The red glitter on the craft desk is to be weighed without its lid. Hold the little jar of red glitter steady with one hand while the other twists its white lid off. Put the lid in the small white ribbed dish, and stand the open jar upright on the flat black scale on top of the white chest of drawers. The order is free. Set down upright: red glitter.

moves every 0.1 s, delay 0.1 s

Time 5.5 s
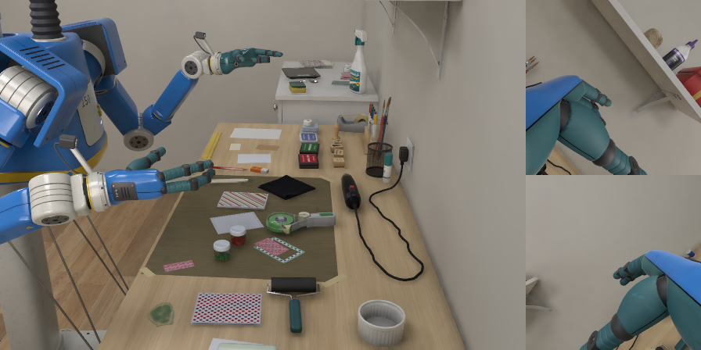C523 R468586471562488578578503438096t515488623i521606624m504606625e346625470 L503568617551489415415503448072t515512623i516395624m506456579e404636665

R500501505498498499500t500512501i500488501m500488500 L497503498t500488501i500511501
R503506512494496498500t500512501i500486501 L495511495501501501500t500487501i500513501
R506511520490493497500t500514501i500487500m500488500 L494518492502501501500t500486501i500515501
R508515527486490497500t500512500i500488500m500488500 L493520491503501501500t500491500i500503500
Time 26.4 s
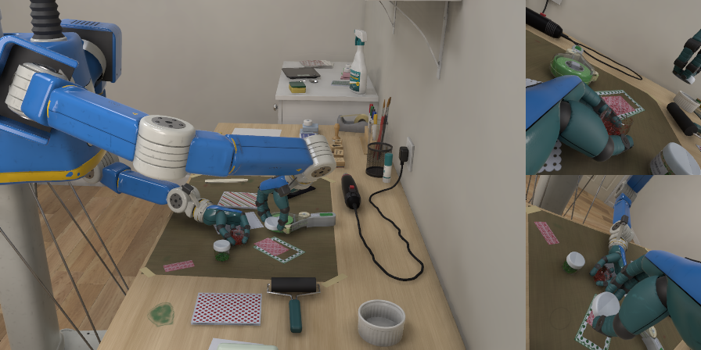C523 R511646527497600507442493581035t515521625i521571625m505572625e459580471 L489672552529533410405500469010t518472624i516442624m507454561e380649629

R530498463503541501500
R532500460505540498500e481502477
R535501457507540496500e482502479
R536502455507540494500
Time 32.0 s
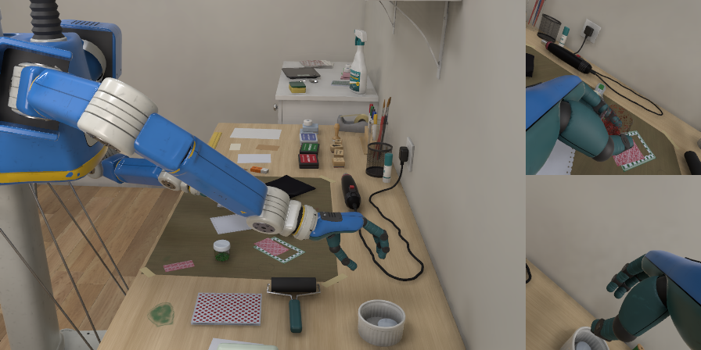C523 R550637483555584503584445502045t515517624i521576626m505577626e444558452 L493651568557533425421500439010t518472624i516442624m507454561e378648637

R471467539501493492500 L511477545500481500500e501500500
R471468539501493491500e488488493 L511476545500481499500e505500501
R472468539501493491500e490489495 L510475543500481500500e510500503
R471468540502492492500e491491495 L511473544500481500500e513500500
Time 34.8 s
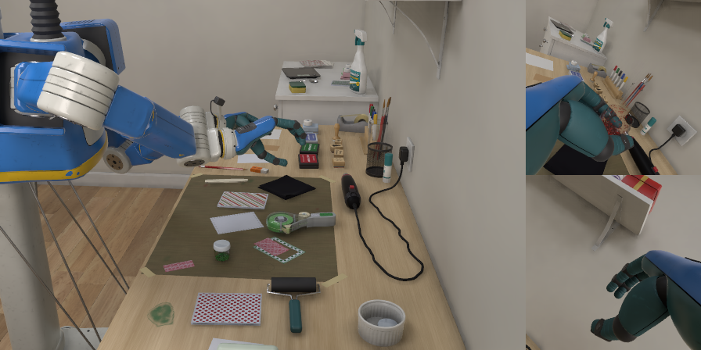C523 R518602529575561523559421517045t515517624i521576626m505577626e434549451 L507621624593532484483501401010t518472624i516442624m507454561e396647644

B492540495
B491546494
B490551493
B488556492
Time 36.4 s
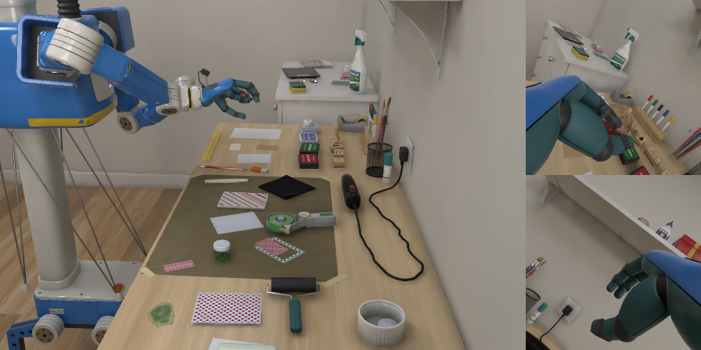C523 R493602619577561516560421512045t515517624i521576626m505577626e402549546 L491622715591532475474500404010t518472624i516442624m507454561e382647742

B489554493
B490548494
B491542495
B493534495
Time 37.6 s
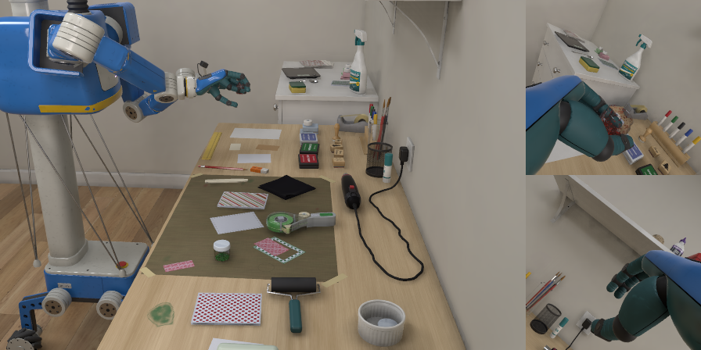C523 R487602649578561514561421510045t515517624i521576626m505577626e393549582 L488621744590533472471501404010t518472624i516442624m507454561e380647779

B500526500
B500532499
B500536499
B500540499
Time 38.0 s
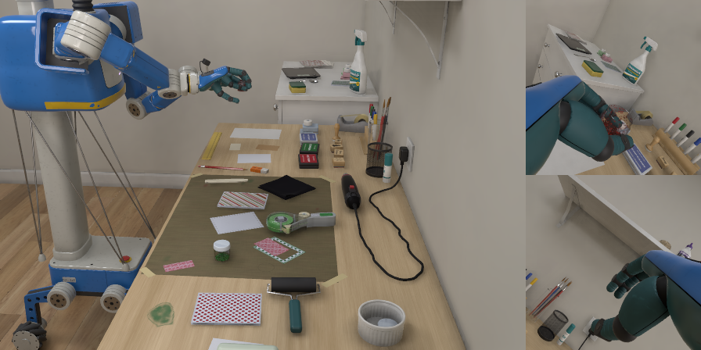C523 R488602662578561513561421510045t515517624i521576626m505577626e395549593 L489622757590532472471500404010t518472624i516442624m507454561e380647790

B500546500
B500551500
B500555499
B501559499
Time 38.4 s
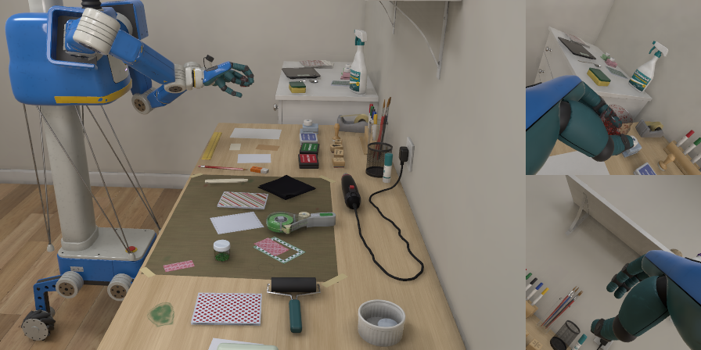C523 R490602681578561514561421510045t515517624i521576626m505577626e396549611 L491621776590532472471500404010t518472624i516442624m507454561e382647808

B500562499
B500566499
B500568499
B500570500
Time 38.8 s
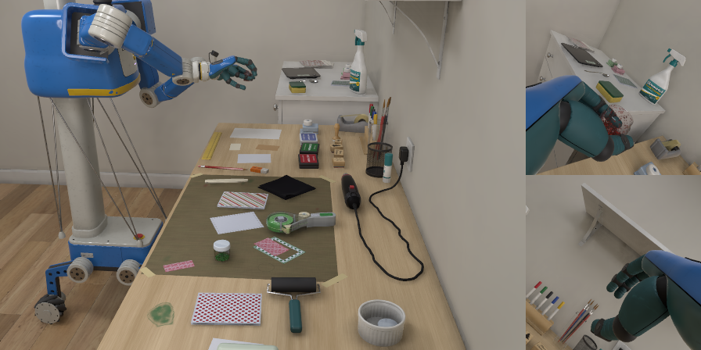C523 R492602707578561513561421510045t515517624i521576626m505577626e398549637 L493621803590532472470500405010t518472624i516442624m507454561e385647834

B500573500
B500576499
B500575499
B500577499
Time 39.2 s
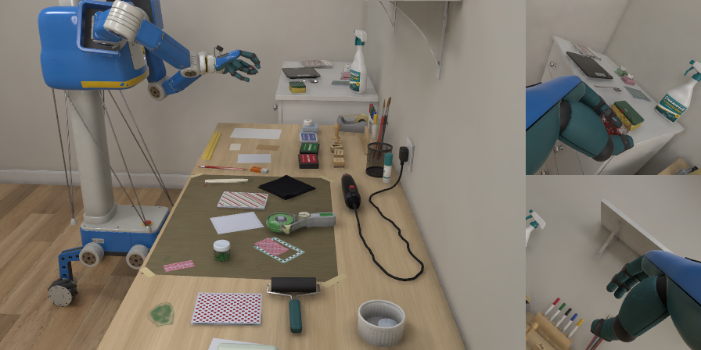C523 R495602738578561513561421510045t515517624i521576626m505577626e401549667 L496622833590532472470500405010t518472624i516442624m507454561e388647864

B500578499
B500576499
B500576499
B500576499
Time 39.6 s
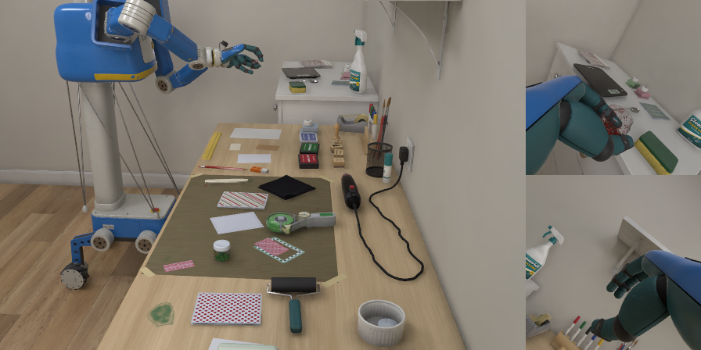C523 R498602770578561513561421510045t515517624i521576626m505577626e403549699 L500622865590532471470500405010t518472624i516442624m507454561e391647896

B500574499
B500573499
B500571499
B500568500
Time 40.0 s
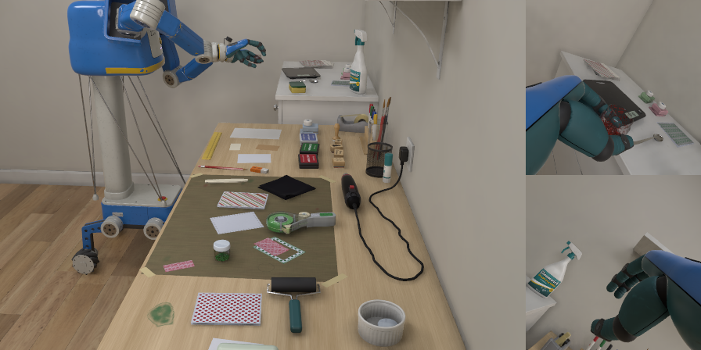C523 R501602800578561512561421510045t515517624i521576626m505577626e406549730 L503622895590532471469500405010t518472624i516442624m507454561e395647927

B500565500
B500561499
B500556499
B500553499
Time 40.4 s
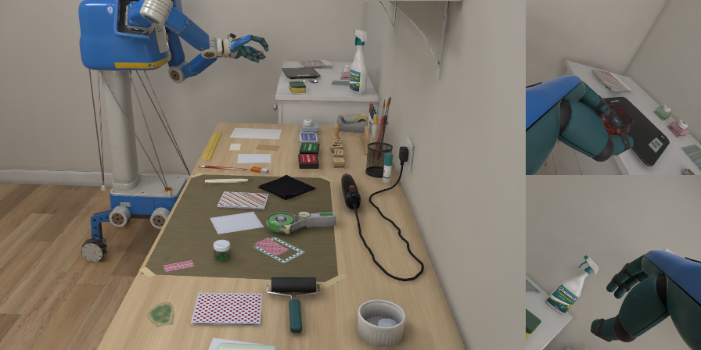C523 R503602827578562512561421510045t515517624i521576626m505577626e408549757 L506622922590532471469500405010t518472624i516442624m507454561e397647954

B500549500
B500545500
B500540500
B500534499
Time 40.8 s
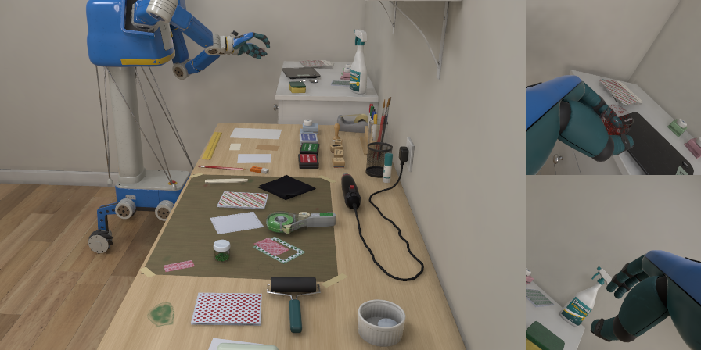C523 R505602847578561512561421510045t515517624i521576626m505577626e410549778 L508622942590532471469500405010t518472624i516442624m507454561e400647975

B500529499
B500523500
B500517500
B500512500
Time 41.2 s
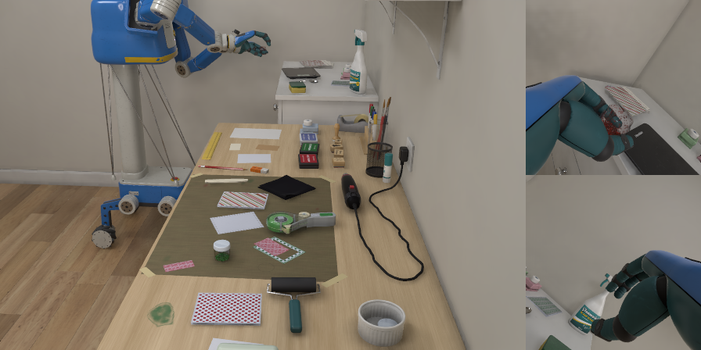C523 R506602858578561512561421510045t515517624i521576626m505577626e412549791 L509622953590532471469500405010t518472624i516442624m507454561e401647987

B500507500
hold
hold
L501498498
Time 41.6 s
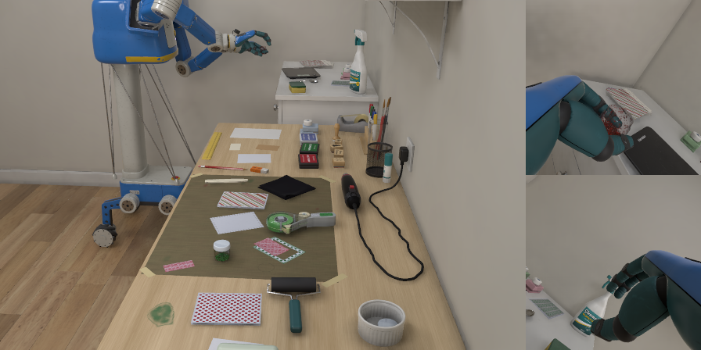C523 R507602860578561512561421510045t515517624i521576626m505577626e412549794 L509622955590532471469500405010t518472624i516442624m507454561e402647991

L512501494
L525503490
L538506486e533493488
L545507483e545487496
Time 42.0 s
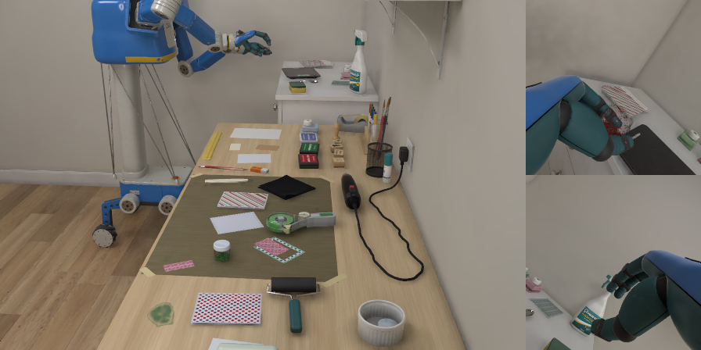C523 R506602860578561512561421510045t515517624i521576626m505577626e412549794 L518623951590532471469500405010t518472624i516442624m507454561e409646987

L549507482e547484495
L549507482e543484487
L549507481e543480486
L548507481e544476488
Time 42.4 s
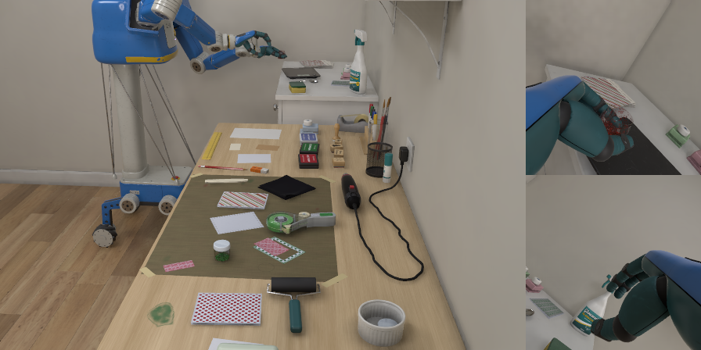C523 R507602860578561512561421510045t515517624i521576626m505577626e412549794 L535626945590532471469500405010t518472624i516442624m507454561e422641985

L546507483e540476486
L542510484e532479481
L529515488
L517519494
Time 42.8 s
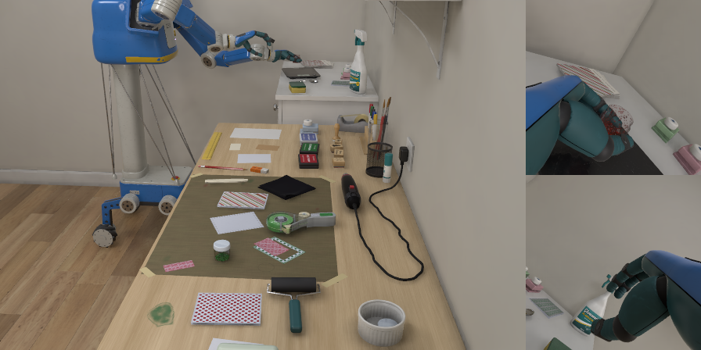C523 R507602860578561512561421509045t515517624i521576626m505577626e412549794 L554630937590532471469500405010t518472624i516442624m507454560e438632979

L506520498
L501516500
L499513501
L499510501
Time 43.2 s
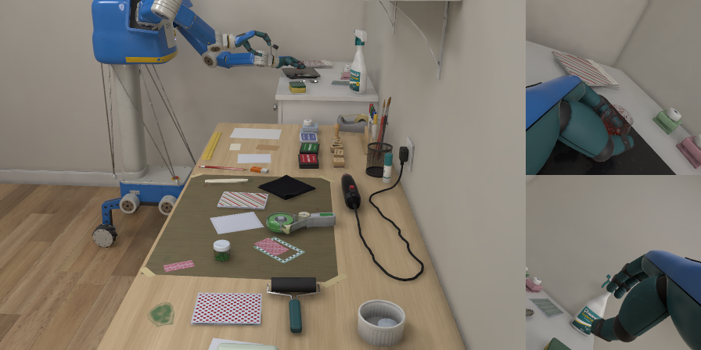C523 R507602860578561512561421509045t515517624i521576626m505577626e412549794 L557638936590532471469500405010t518472624i516442624m507454560e440630975

L499506501
hold
hold
hold
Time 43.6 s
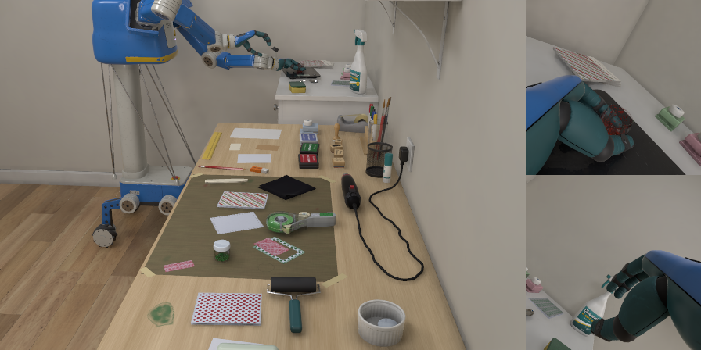C523 R507602859578561512561421509045t515517624i521576626m505577626e412549794 L557640936590532471469500405010t518472624i516442624m507454560e439631975

hold
L499499502
hold
hold
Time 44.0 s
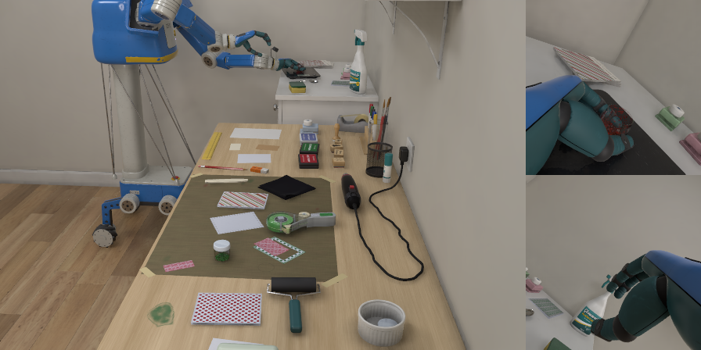C523 R507602859578561512561421509045t515517624i521576626m505577626e412549794 L557640936590532471469500405010t518472624i516442624m507454560e439631975

Lt501464485i505528485m500501503
L499498501t498485495i501508496m500501505
Lt497509500i499483501m500503510
L499498501t497518500i499475501m500502513
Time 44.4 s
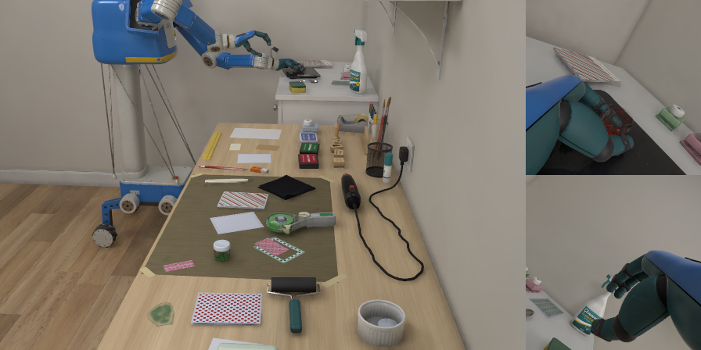C523 R507602859578561512561421509045t515517624i521576626m505577626e412549794 L557640936590533471469500405011t518473624i516440624m507454562e439631975

Lt497520500i499474500m500501512
Lt499513500i500486500
L498498501t500504500i500497500m500500501
L497498502t500499500
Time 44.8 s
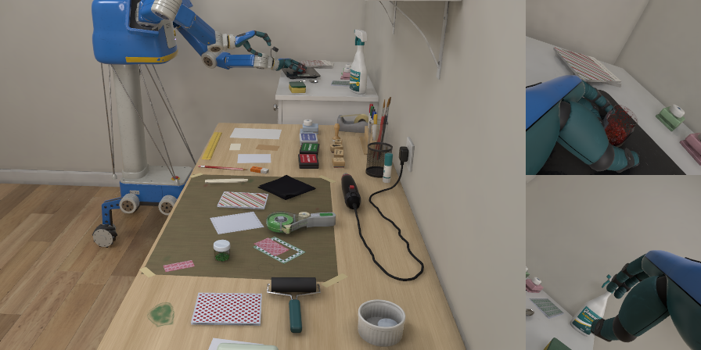C523 R507602860578561512561421509045t515517624i521576626m505577626e412549794 L557640936590532471469500405043t515492624i515414625m507456575e439631975

L497498502
L496498502
L496499502
L495499503
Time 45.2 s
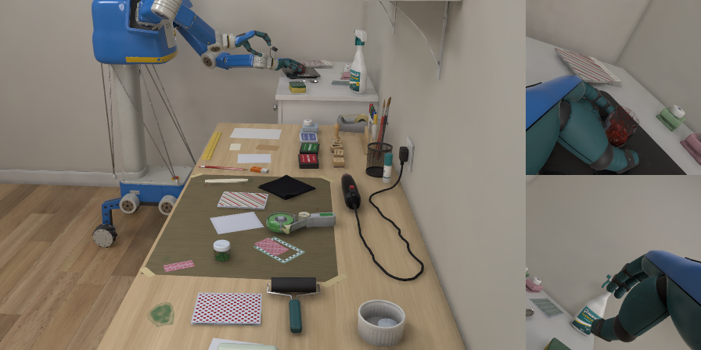C523 R507602860578561512561421509045t515517624i521576626m505577626e412549794 L555640936590532471469500405040t515491624i515415625m507456574e438631975

L495498503
L492497503
L485495506
L477492508e486509514
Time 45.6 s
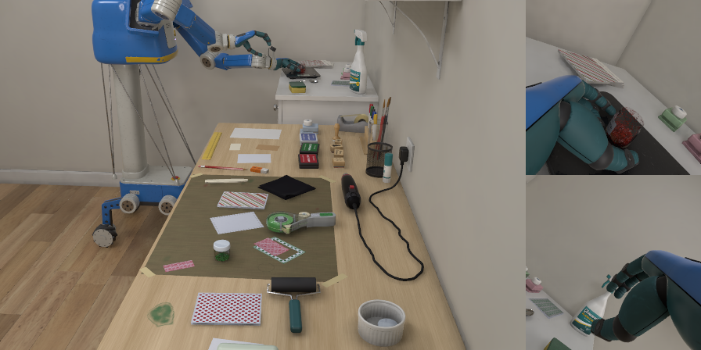C523 R507602859578561512561421509045t515517624i521576626m505577626e412549794 L552640938590533471469500405040t515491624i515415625m507456574e436634977

L472488510
L469484510
L466478511
L464472512e481508517
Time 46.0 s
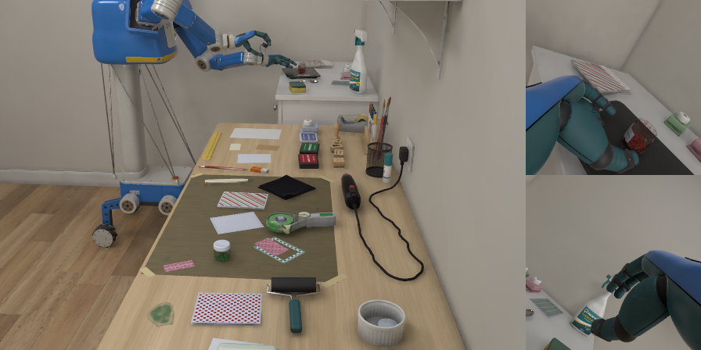C523 R507602860578561512561421510045t515517624i521576626m505577626e412549794 L542635941590533471469500405040t515491624i515415625m507456574e430637982

L462467513e483507517
L463467513e485505515
L468472510
L477479508
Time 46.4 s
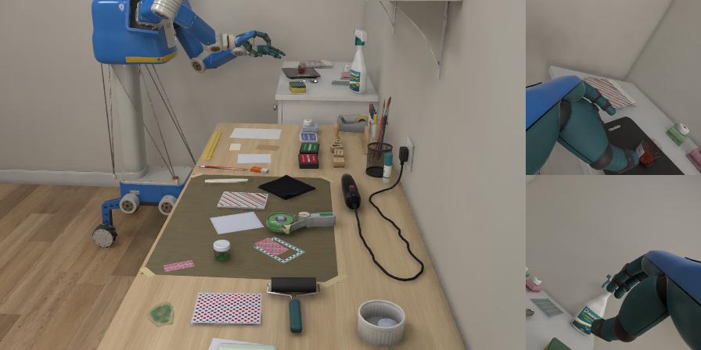C523 R507602860578561512561421510045t515517624i521576626m505577626e412549794 L528623946590533471469500405040t515491624i515415625m507456574e423640989

L488488505
L495495503
L499498501
hold
hold
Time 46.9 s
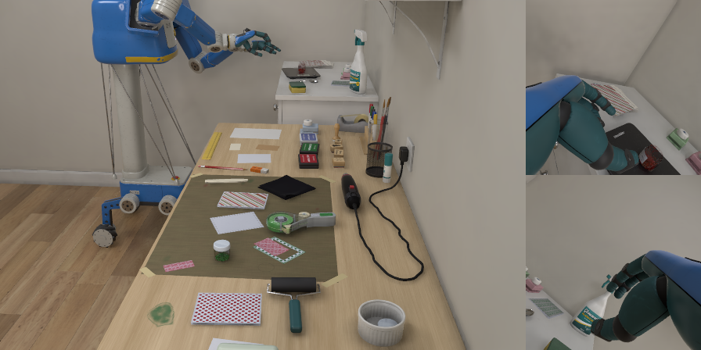C523 R507602860578561512561421509045t515517624i521576626m505577626e412549794 L523619947590533471469500405040t515491624i515415625m507456574e420641990

hold
hold
L500498500
hold
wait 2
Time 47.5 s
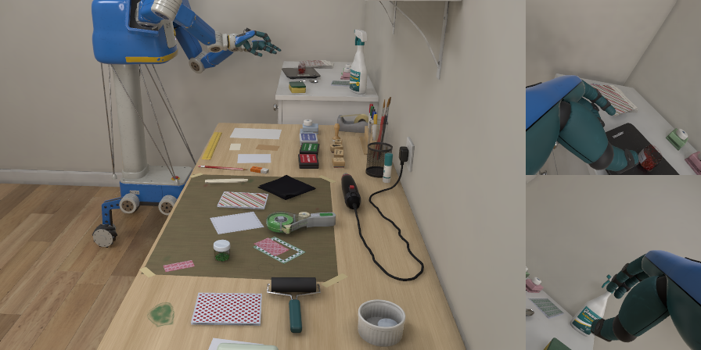C523 R507602860578561512561421509045t515517624i521576626m505577626e412549794 L523619947590532471469500405040t515491624i515415625m507456574e420641990

hold
hold
hold
hold
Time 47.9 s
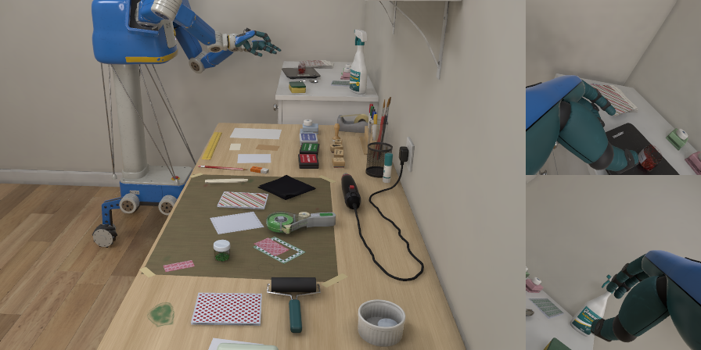C523 R507602860578561512561421510045t515517624i521576626m505577626e412549794 L523619947590532471469500405040t515491624i515415625m507456574e420641990

hold
hold
